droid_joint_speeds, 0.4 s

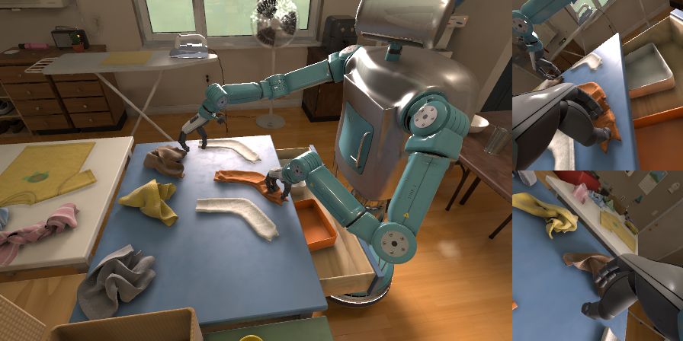R joints 73 19 -53 62 36 -68 31, 702 -166 187, 0 0 -100, 100 6 0, 45, tips 15 17 124, 21 77 125, 4 77 125. L joints 38 36 -45 122 48 -72 -1, 420 82 137, 2 -2 -100, -51 86 -3, 28, tips 15 -25 124, 21 -68 125, 4 -69 125. Torso joints 252. Base. Camera 604 742 785, -12 -77 -63, -99 15 1

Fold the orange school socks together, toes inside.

[0.00, 0.00, 0.00, 0.00, 0.00, 0.00, 0.00, 0.53, 0.000, 0.000, 0.000, 0.000, 0.000, 0.000, 0.000, 0.000, 0.000, -0.02, 0.01, 0.00, -0.02, 0.02, 0.03, -0.02, 0.70, 0.000, 0.000, 0.000, 0.003, -0.002, 0.000, 0.000, 0.000, 0.000, 0.000, 0.000, 0.000, 0.000]
